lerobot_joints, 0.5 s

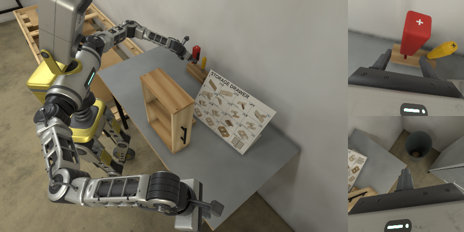R joints 101 55 -72 56 78 -84 1, 599 -485 416, 52 -3 -85, -3 -100 2, 0. L joints 62 70 -77 82 38 -54 73, 545 551 156, 53 46 -71, 65 -76 0, 75. Torso joints 478. Base. Camera 521 -593 1001, -5 60 -80, 100 8 0
{"right_j1.pos": 100.8, "right_j2.pos": 55.5, "right_j3.pos": -72.0, "right_j4.pos": 56.4, "right_j5.pos": 78.2, "right_j6.pos": -84.5, "right_j7.pos": 0.8, "right_grip.pos": 0, "left_j1.pos": 62.3, "left_j2.pos": 70.0, "left_j3.pos": -77.5, "left_j4.pos": 82.2, "left_j5.pos": 38.5, "left_j6.pos": -53.8, "left_j7.pos": 72.7, "left_grip.pos": 68, "t1.pos": 478.3, "forward.pos": 0.0, "left.pos": 0.0, "turn_left.pos": 0.0}

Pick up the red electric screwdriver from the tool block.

{"right_j1.pos": 93.3, "right_j2.pos": 63.9, "right_j3.pos": -80.2, "right_j4.pos": 94.7, "right_j5.pos": 57.5, "right_j6.pos": -83.9, "right_j7.pos": 19.7, "right_grip.pos": 46, "left_j1.pos": 60.7, "left_j2.pos": 64.0, "left_j3.pos": -77.6, "left_j4.pos": 70.4, "left_j5.pos": 38.6, "left_j6.pos": -47.4, "left_j7.pos": 70.2, "left_grip.pos": 68, "t1.pos": 478.2, "forward.pos": -0.1, "left.pos": 0.0, "turn_left.pos": 0.0}
